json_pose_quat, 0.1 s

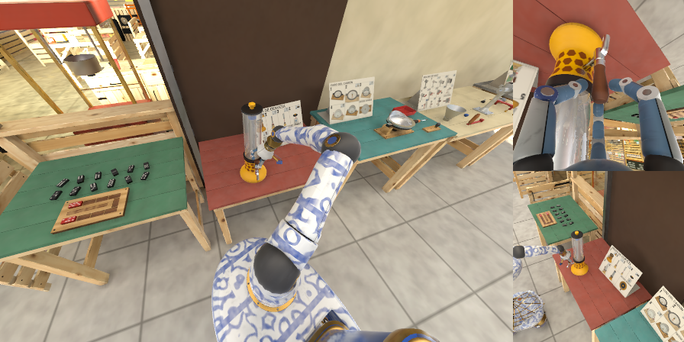R 541 -305 205, 42 16 -89, 11 97 23, 37, tips 0 -27 147, 23 13 147, -23 13 146. Base. Camera 3 103 874, 54 -40 -74, -60 -80 0
{"arm": {"position": [0.541, -0.305, 0.205], "rotation": [0.207, 0.080, 0.970, 0.102], "gripper": 0.037, "thumb": [0.000, -0.027, 0.147], "index": [0.023, 0.013, 0.147], "middle": [-0.023, 0.013, 0.146]}, "base": [0.000, 0.000, 0.000]}

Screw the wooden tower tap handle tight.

{"arm": {"position": [0.542, -0.306, 0.204], "rotation": [0.183, -0.141, 0.961, 0.152], "index": [0.023, 0.013, 0.146]}}
